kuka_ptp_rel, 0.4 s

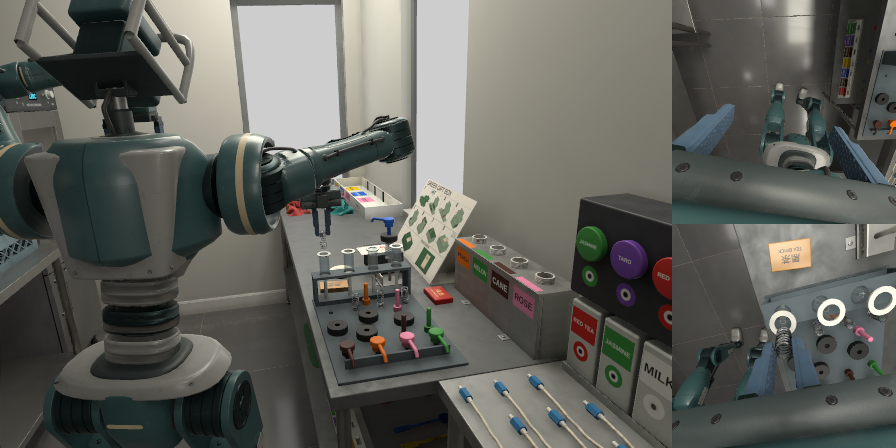R joints 107 54 -114 101 97 -78 29, 466 -280 232, 0 -1 -100, 26 -97 1, 20. L joints 142 41 -102 112 134 -97 70, 322 144 487, 0 0 -100, 0 -100 0, 110. Torso joints 476. Base. Camera -707 -430 595, 96 9 -28, 8 -100 -5

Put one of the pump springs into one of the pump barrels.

R: PTP_REL {A1 -0.53, A2 -1.04, A3 0.24, A4 -1.52, A5 0.22, A6 0.13, A7 -0.48}
R: GRIP(17.6)
L: PTP_REL {A1 -0.04, A2 -0.03, A3 -0.02, A4 -0.06, A5 -0.03, A6 0.00, A7 -0.04}
